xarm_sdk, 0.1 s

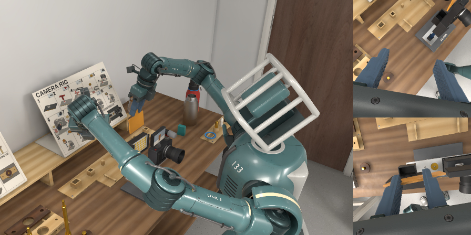R 468 -266 390, 29 -3 -96, -43 -90 -10, 31. L 563 -27 442, 2 -61 -80, -100 -2 -1, 66. Base. Camera 308 925 1120, 0 -85 -53, -100 -4 5
right.set_servo_cartesian([468.0, -266.3, 389.5, -173.8, -15.5, -27.4])
right.set_gripper_position(237)
left.set_servo_cartesian([562.6, -27.5, 441.7, -179.5, -37.3, -89.3])
left.set_gripper_position(507)
base.move(0.0, 0.0, 0.0)

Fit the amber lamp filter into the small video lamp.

right.set_servo_cartesian([439.9, -225.9, 392.6, -176.3, -20.8, -29.7])
right.set_gripper_position(112)
